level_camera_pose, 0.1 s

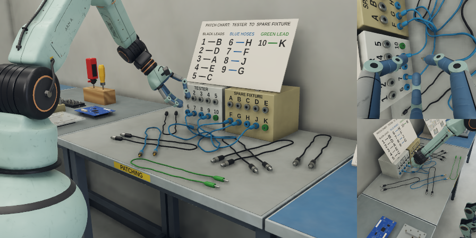R 0 289 1334, 67 74 -3, -74 67 1, 35, tips 0 -26 147, 22 13 147, -22 13 147. Base. Camera 415, -1 26 97, 100 4 0
R500572583567574497426567501035t500500500i500500500m500500500 B500500500

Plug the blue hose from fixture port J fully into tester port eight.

R500571581549586490417550525036i500500499
